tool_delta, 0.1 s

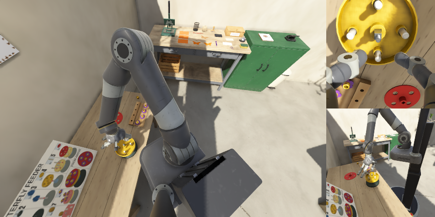R -299 789 226, -5 100 0, -98 -5 -20, 41, tips 0 -33 176, 30 124 157, 0 32 178, -30 122 159. Base. Camera 943, 0 85 53, 100 0 0

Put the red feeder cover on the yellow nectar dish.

R450509507501500499502t500499500i500500500m500501500r500503497 B500500500
